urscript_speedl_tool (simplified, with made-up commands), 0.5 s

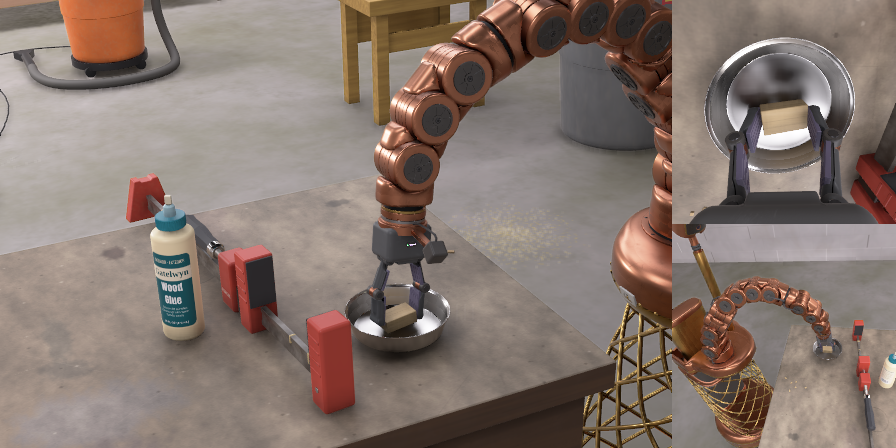R 54 775 1296, -8 98 -16, -87 -15 -46, 51. Camera 812, -2 44 90, 100 4 0

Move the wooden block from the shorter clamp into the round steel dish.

speedl(in_tool([0.000, -0.001, 0.005, 0.00, 0.01, 0.00]), a=5)
rq_move(134)
